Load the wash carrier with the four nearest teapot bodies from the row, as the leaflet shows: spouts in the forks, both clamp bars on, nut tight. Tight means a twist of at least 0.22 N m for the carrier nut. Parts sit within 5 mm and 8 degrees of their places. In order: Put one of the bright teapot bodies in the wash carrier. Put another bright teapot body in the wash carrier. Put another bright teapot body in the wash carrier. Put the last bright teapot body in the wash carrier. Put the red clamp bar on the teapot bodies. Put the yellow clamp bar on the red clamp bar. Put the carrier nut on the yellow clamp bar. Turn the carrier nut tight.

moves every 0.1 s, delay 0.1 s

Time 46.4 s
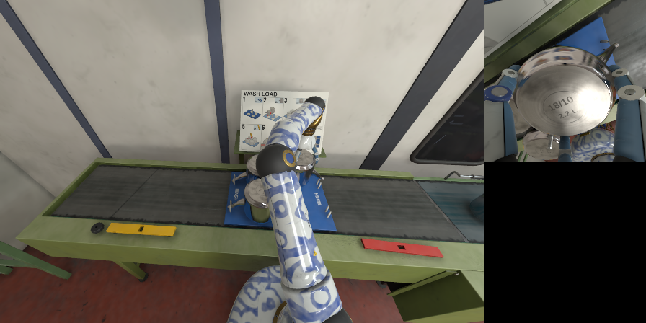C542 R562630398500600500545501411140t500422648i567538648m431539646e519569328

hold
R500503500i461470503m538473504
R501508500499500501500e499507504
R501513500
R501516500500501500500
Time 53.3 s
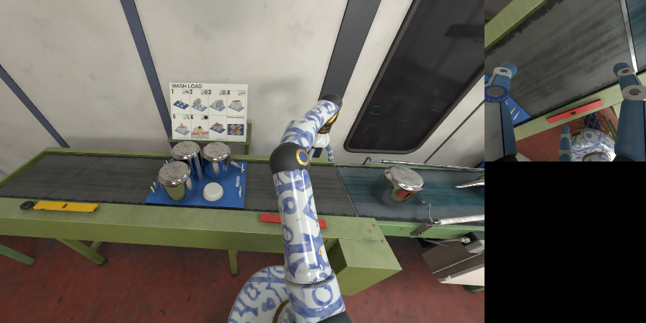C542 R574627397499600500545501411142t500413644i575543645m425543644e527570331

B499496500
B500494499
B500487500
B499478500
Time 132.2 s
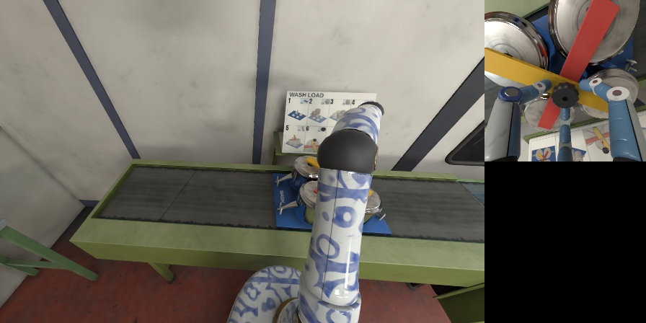C542 R595625376499600500435499576050t500467647i529517646m471516646e546550313

R500499500500446500500
R500500500500446500500
R500500500500446500500e506498496
R500500500501446500500
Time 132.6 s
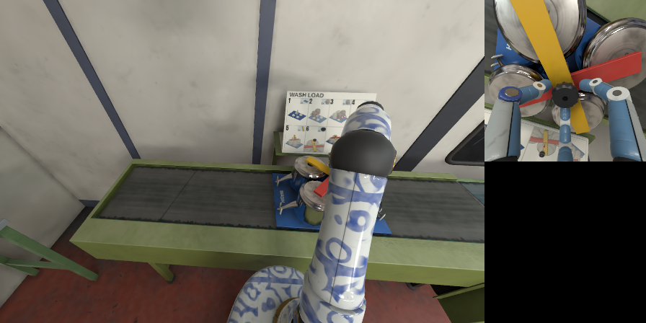C542 R596625376499600500400499505050t500467647i529517646m471516646e551548310

R500500500501447500500t500503500i498499500m502499500
R500500499500455500500t500503499i497498499m504498499
R500500500500465500500t500511496i487492495m514492495
R500500500500482500500t500504500i497498500m503498500
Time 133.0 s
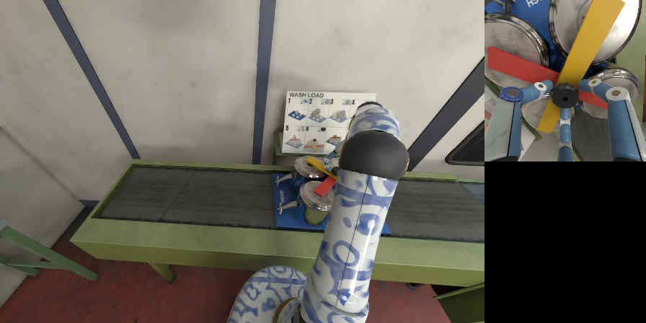C542 R595625376499600500421499438045t500470646i527516646m474515646e554547308

R500499500500498500500t500499501i502501501m497501501
R500499500500515500500t500508498i490493497m512494496
R500500500500528500500t500520491i475485486m526486486
R500500500500541500500t500527486i466481478m533481478
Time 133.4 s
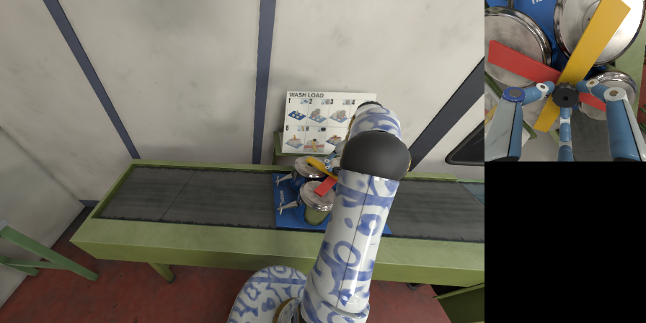C542 R596625376499600500418499442038t500473646i524513646m477513645e554547308

R500500500500550500500e489502505
R500500499500553500500m531481479
R500499500500553500500i468483479
R500499500500554500500
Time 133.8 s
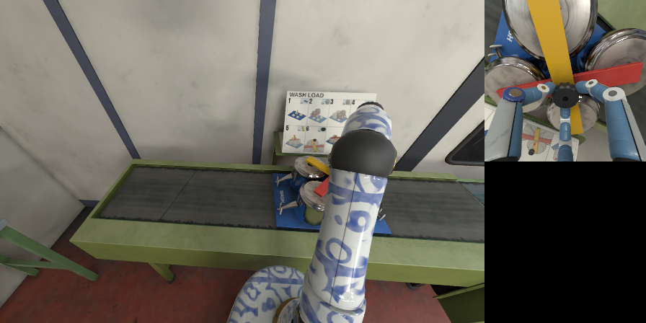C542 R596625376499600500401499511036t500474645i523513645m478513645e551548310

R499499500500554500500
R499499500500554500500e490504507
R499499500500554501500
R499499500500555501500
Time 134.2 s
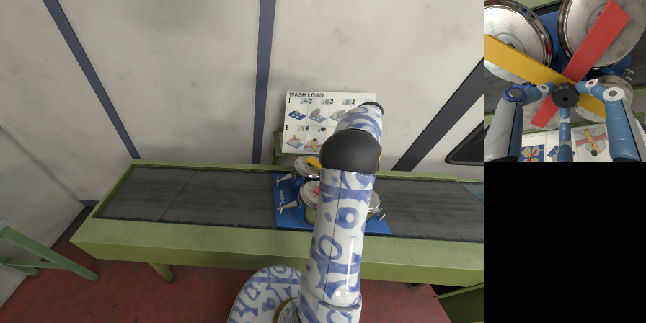C542 R596625376499600500440499580036t500474645i523513645m478513645e547549312

R499499500500554500500
R499499500500554500500e489506508
R499499500500554501500
R499499500500554501500
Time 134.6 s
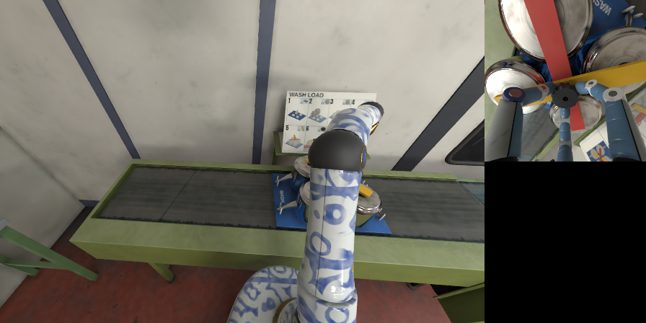C542 R596625376499600500516500599036t500474645i523513645m477513645e543551315

R499499500500554500500
R499499501500554500500
R499499501500554500500e490509510
R499499501500554501500
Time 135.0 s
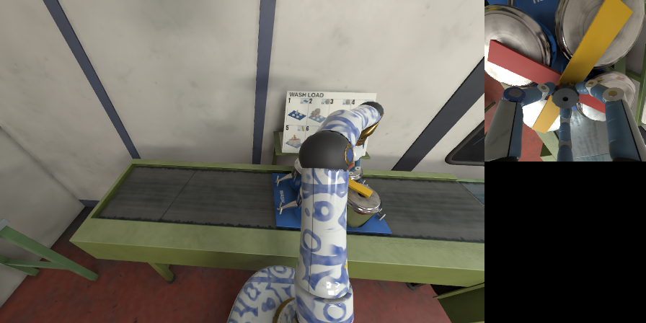C542 R596625376499600500583500556036t500474645i523513645m477512645e539554318

R499499501500554500500
R499499500500553500500
R499499500500553500500e491510509
R499499500500554500500
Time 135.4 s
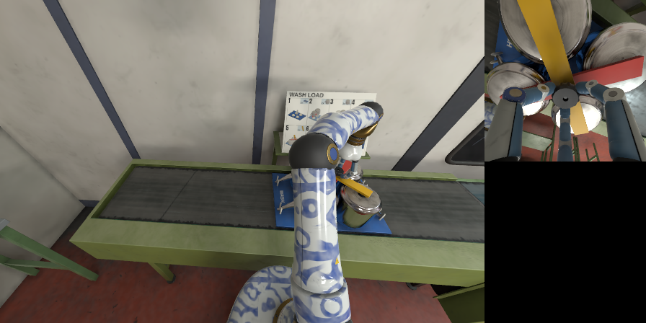C542 R595625376499600500598501479036t500475645i523513645m478513645e536557322

R499499501500554500500
R499498500501554500500
R499498500500553500500e493511508
R499498500500545500500
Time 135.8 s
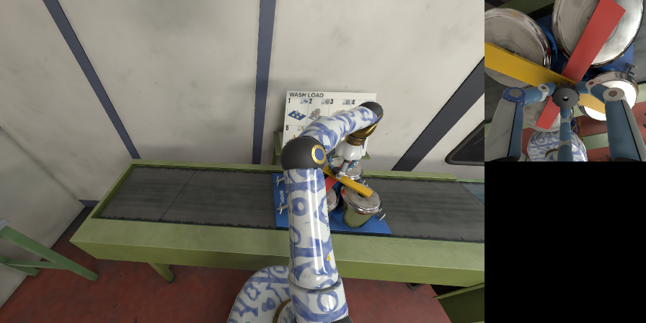C542 R595625376499600500553501415036t500475645i523513645m478513645e532562325

R499498500500535500500
R499498500500520500500
hold
hold
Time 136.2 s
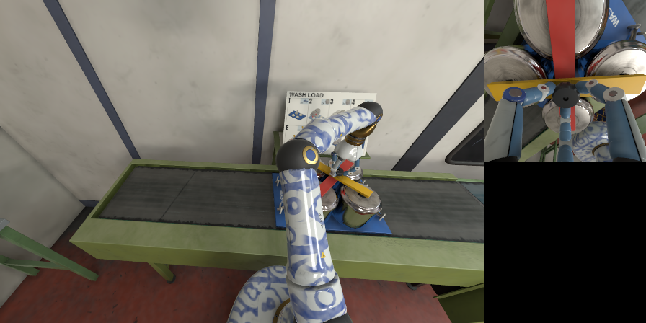C542 R595625376499600500512500401036t500475645i523513645m478513645e530565328

hold
R499498500501500500500t500513495i482490492m517489492
Rt500499500i499500500m501500500
Ri501500500m499500500
R500499500500497500500t500499500i500501500m499500500
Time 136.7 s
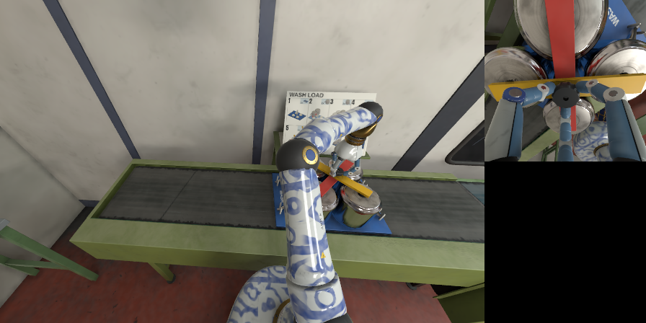C542 R595625376499600501512501401038t500474645i524514646m478514645e530565328

R500500500500486500500t500498500i500500499m498500500
R500500500500472500500e503496498
R500500500500459500500i500499499
R501500500500450500500
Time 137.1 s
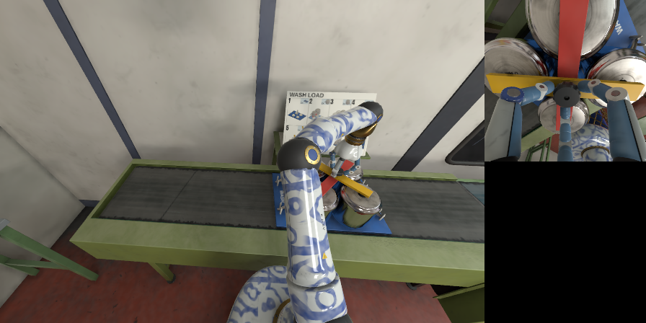C542 R595625376499600501532501405043t500471645i526516646m475514646e531564327

R501500499500446500500
R500499499500446500500e506491492
R500499500500446500500
R500500501500446500500
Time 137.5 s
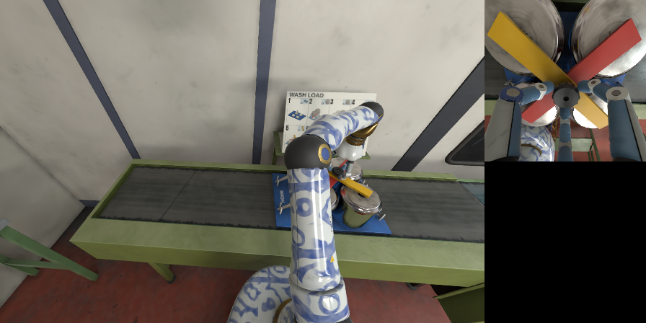C542 R595625376499600500589501455043t500471645i526515645m474514646e534560324

R501500500500446500500
R500499500501446500500m502501499e507491492
R500499500501446500500m500501500
R500500500500446499500
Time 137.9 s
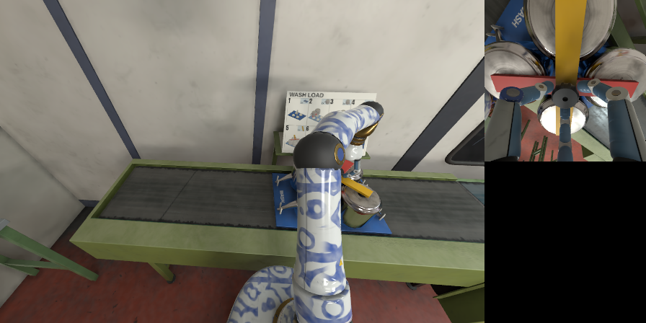C542 R595625376499600500594501534043t500471645i526515645m474515646e538555320

R501500500500446499500
R500500500500446500500t500498500i501501501m499500500
R500499500500445500500e508495494
R500500500500446500500
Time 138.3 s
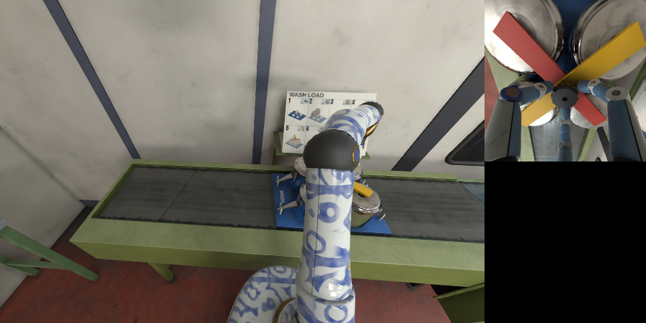C542 R596625376499600500540500592044t500470645i526515645m474516646e542552316

R500500500500446500500t500498501i501501501m499501501
R500500499500446500500m498501501
R500499500500446500500
R500499500500446499500i501500500e507497495
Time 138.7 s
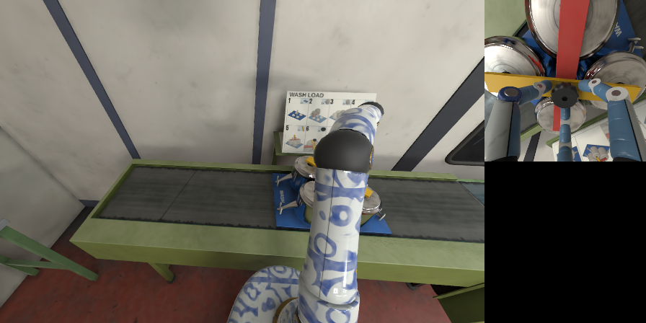C542 R595625376499600500461499592048t500468646i528516646m472516646e546550313

R500500500500445499500t500499500
R500500499500445500500
R501500500500446500500
R501500500500446500500
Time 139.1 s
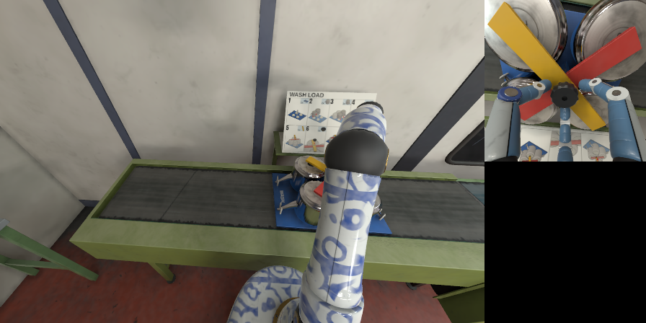C542 R595625376499600500406499535050t500467646i529516647m472516647e550548311

R500500500500446500500e506497496
R500499500501447500500t500502500i498499500m502499500
R499500500501455500500i496498499m504498499
R500500499500466500500t500510497i486492495m514492495
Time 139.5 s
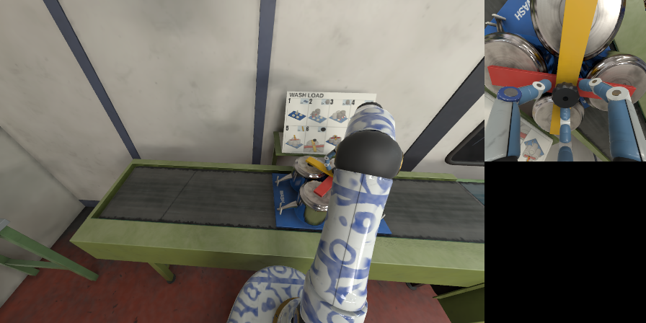C542 R596625376499600500410499456050t500467646i529516646m472516647e553548309

R500500500500482500500t500503500i497498500m503498500
R500500500500498500500t500503501i502501501m498501501
R500499500500515500500t500505499i492495498m508496498
R500500500500528500500t500517493i477487488m523487488
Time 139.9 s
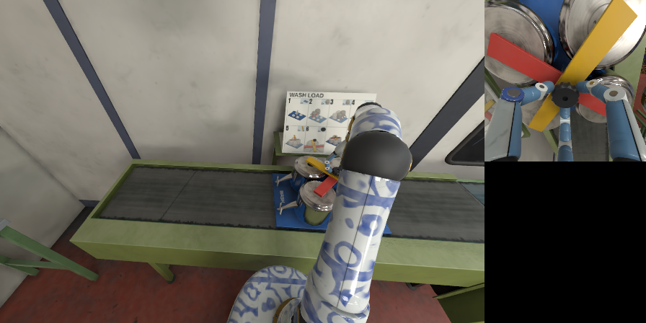C542 R595625376499600500427499432041t500471646i525514646m475514646e554547308

R500500500500540500500t500526486i466481478m534480478
R500500500500549500500t500526486m533481478e490503506
R500499500500554500500m532481478
R500499500500555500500t500525487
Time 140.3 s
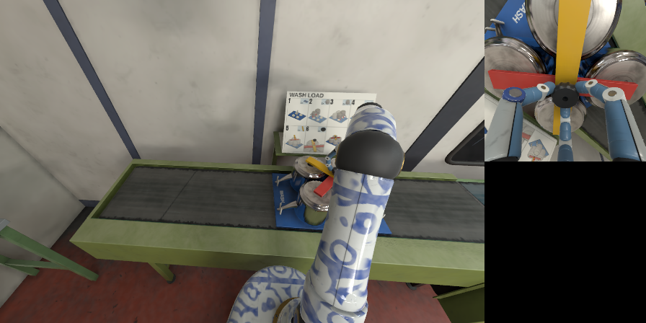C542 R595625376499600501402499481036t500474645i523513645m478513645e552548309

R500499500500554501500
R500499500500554501500
R499499500499554500500
R499499500499554500500e488505508
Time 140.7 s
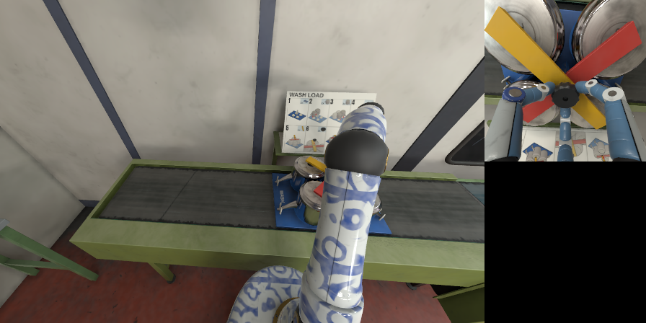C542 R596625376499600501419498558036t500474645i523513645m478513645e548549311

R499499500500554500500
R499499500500554500500
R500499500500554500500
R499498500500554500500
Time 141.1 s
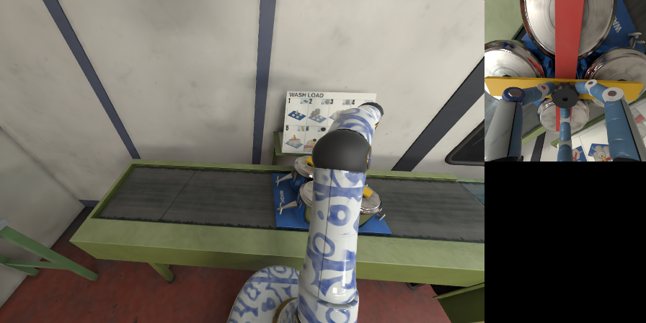C542 R596626376499600500486500599036t500474645i523513645m478513645e544551314

R499498500500554500500e490507508
R499499500500554501500
R499498500500554501500
R499498500500554500500
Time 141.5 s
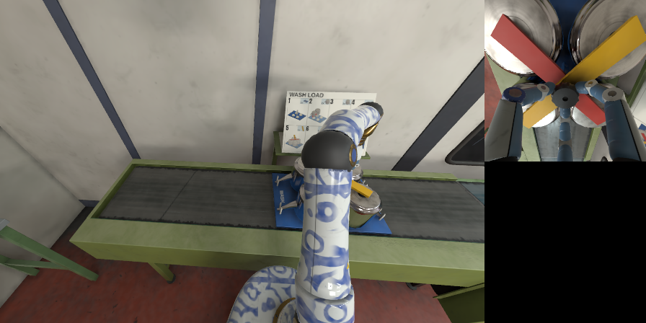C542 R596625376499600500562500578036t500474645i523513645m478513645e540553317

R499498500500554500500e489509509
R499498500500553500500
R499498501500554500500
R499498501500554500500
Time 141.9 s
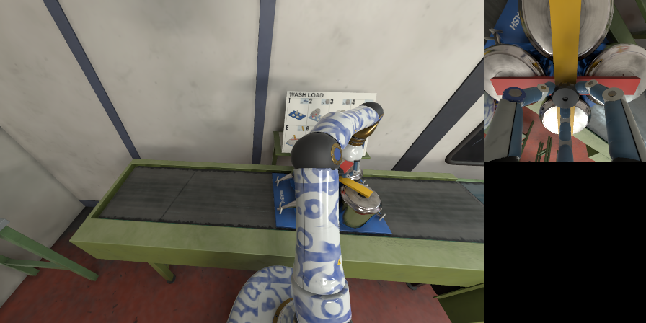C542 R596626376499600500600501509036t500474645i523513645m478513645e536557321

R499498500500554500500e492510509
R499498501501554500500i467483479m531479479
R499498501501554500500
R499498500500552501500e494511508
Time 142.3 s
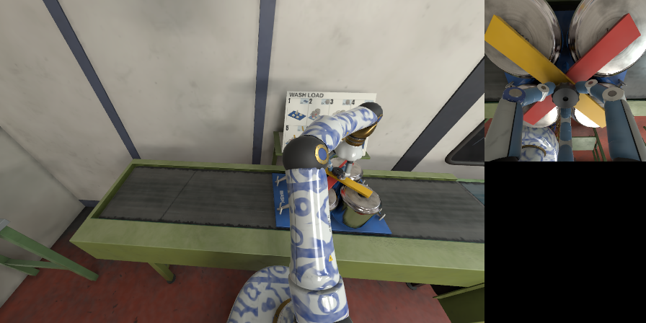C542 R596626376499600500575500434036t500474645i523513645m478514645e533561325

R499498501500545501500
R500498501500536500500i465485478m529477479
R500498500500521500500
Ri462488478m525474480
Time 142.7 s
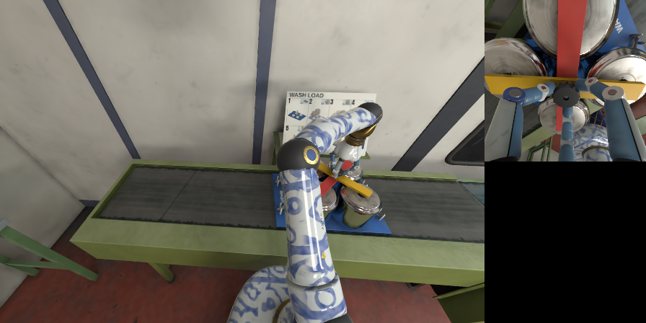C542 R595626376499600500519500402036t500474645i526510646m481516645e531565328

hold
Ri460490478m524473480
Rt500519491i469488484m522481485
Rt500507498i488497497m507492497
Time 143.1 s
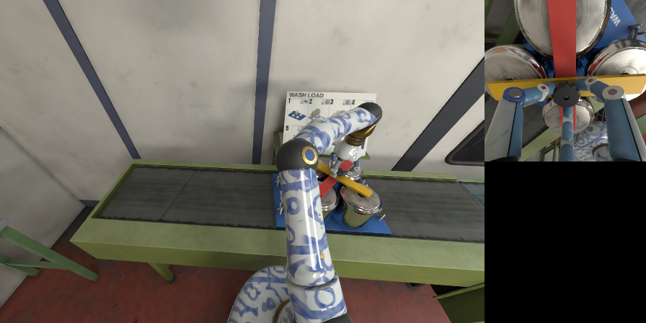C542 R595626376499600500514500401036t500474645i527510646m482516645e530566328

Rt500499500i501500500m500501500
Rt500499500m499500500
Rt500498500i501501500m499500500
Rt500498500i501501500m498500500
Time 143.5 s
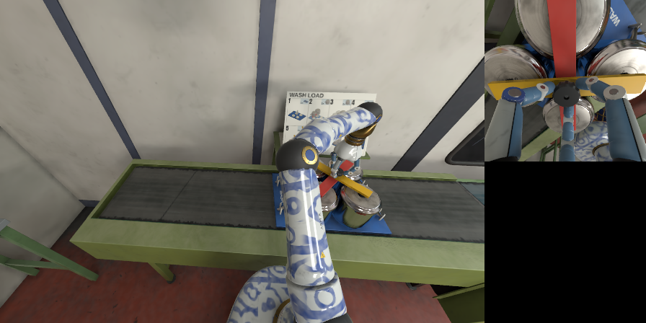C542 R595626376499600500513500401041t500473645i529511646m480518646e531565328

Rt500494500i504503500m493502500
Rt500491501i505506500m488503500
Ri504506500m489501500
Ri502505500
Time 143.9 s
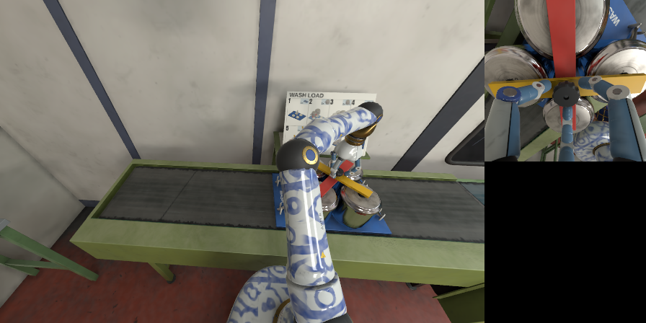C542 R595625376499600500513500401054t500465646i533515646m472520646e531565328

Rt500498500i500503500
Rt500499500
R500499500t500498500i500501500m499500500
R500495500i501501500
R500488500t500497500i503502500m497501500
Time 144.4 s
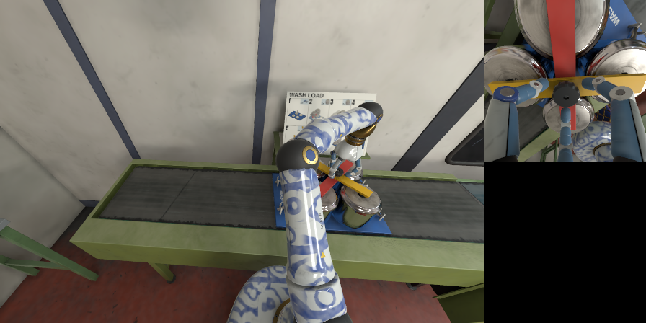C542 R595625376499600500513500401060t500462646i533519646m467520646e531565328

R499478498t500497500
R497469494t500497500m497501500
R493464486t500495500i504503500m495502500e495486488
R489464477500499500500t500497500i503502500m497501500e488483483
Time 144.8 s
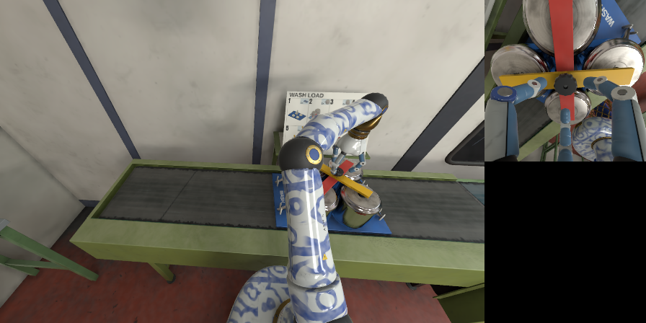C542 R595617375499600500513500401066t500459646i536520646m465521646e531562325

R483468468t500493500i507504500m493504500
R480472461t500498500i503501500m498502500
R481479462t500493500i506504500m494504500
R484486467t500498500i502501500m498501500
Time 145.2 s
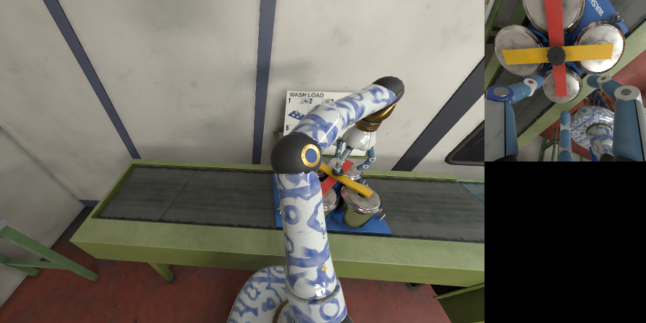C542 R588602363500600501514501401078t500453646i541523646m459523646e523553315

R488492477t500494500i505503500m495503500
R492495485
Rt500497500
R499500498
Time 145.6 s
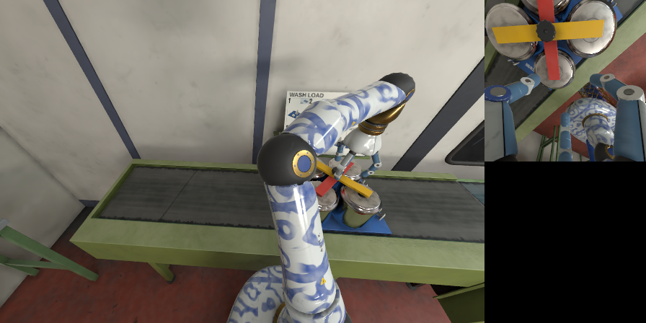C542 R583598352500600501514501401088t500447646i545526647m455526646e517547306

hold
hold
hold
hold
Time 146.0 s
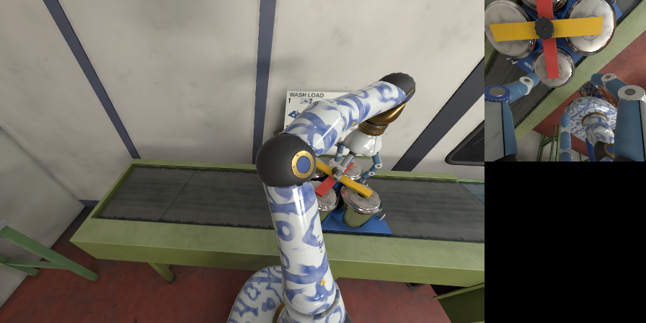C542 R583598351499600500514500401091t500447646i546527646m454527646e517547306

hold
hold
hold
hold
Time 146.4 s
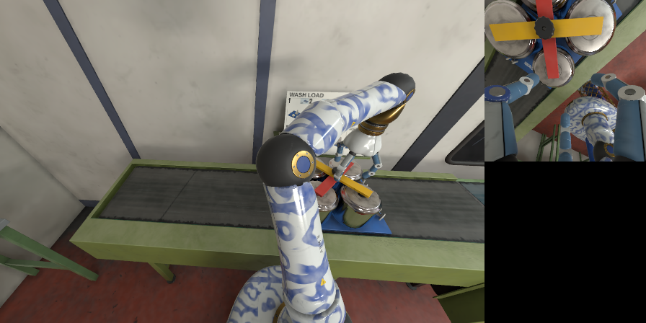C542 R583598351499600500514500401091t500447646i546527646m454527646e517547306

hold
hold
hold
hold
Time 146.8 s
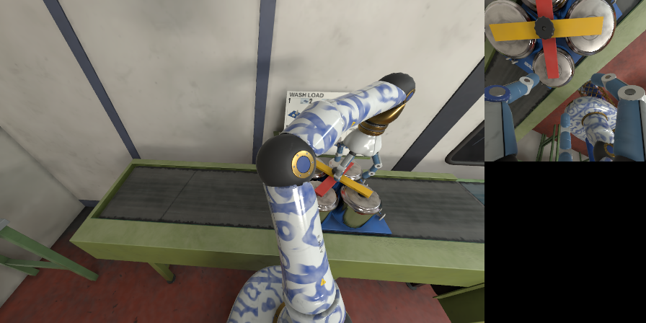C542 R583598351499600500514500401091t500447646i546527646m454527646e517547306

done
